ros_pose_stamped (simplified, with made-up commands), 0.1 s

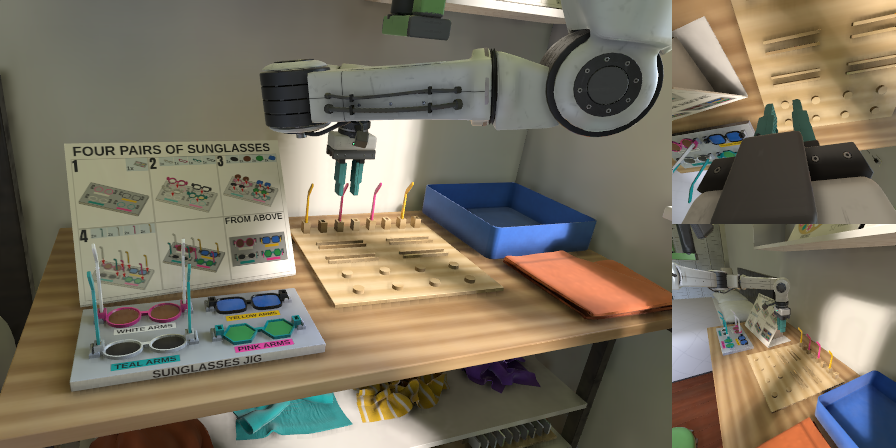R 809 149 184, 1 0 -100, 12 -99 0, 25. Base. Camera -172 419 508, 90 -23 -37, -21 -97 9
pose: {position: {x: 0.8091, y: 0.1493, z: 0.1845}, orientation: {x: -0.998, y: -0.062, z: -0.007, w: 0.001}}
gripper: {position: 0.0250}
base: {forward: 0.0000, left: 0.0000, turn_left: 0.000}

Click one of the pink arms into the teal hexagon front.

pose: {position: {x: 0.8615, y: 0.1384, z: 0.1830}, orientation: {x: -0.998, y: -0.058, z: -0.013, w: 0.003}}
